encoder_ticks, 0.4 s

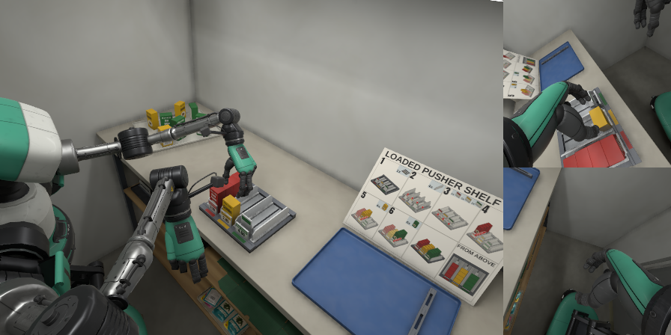R joints 149 50 -119 123 107 -108 156, 404 -220 165, 5 16 -99, -5 -99 -16, 51, tips 15 14 124, 24 80 126, 6 80 125, -10 40 66, -22 39 60. L joints 95 8 -50 50 85 -94 -29, 601 -7 164, -21 3 -98, -28 96 9, 54, tips 15 -12 124, 24 -81 126, 7 -82 126, -10 -41 65, -22 -39 58. Torso joints 189. Base. Camera 303 -642 772, 39 70 -60, 89 -45 6
3743,2618,696,3446,3262,818,3824,51,15,14,124,24,80,126,6,80,125,-10,40,66,-22,39,60,3129,2134,1481,2620,3020,975,1718,54,15,-12,124,24,-81,126,7,-82,126,-10,-41,65,-22,-39,58,189,0,0,2048

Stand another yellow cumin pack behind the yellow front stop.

3736,2596,700,3432,3268,820,3829,51,15,13,124,24,80,126,6,80,125,-10,40,66,-21,39,59,3127,2139,1485,2610,3023,974,1705,54,15,-12,124,23,-82,126,7,-81,126,-10,-41,66,-22,-40,59,189,7,13,2069
